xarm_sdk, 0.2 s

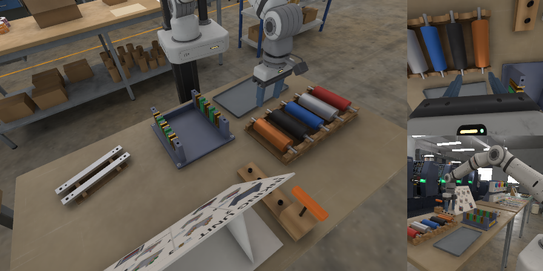R 737 69 137, -1 -1 -100, 21 -98 1, 61. Base. Camera 1176 -272 552, -66 17 -73, 35 93 -9
arm.set_servo_cartesian([736.9, 69.2, 137.3, 179.6, 0.9, 11.9])
arm.set_gripper_position(472)
base.move(0.0, 0.0, 0.0)

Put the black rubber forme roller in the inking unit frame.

arm.set_servo_cartesian([769.8, 108.3, 124.9, 179.8, 0.6, 11.9])
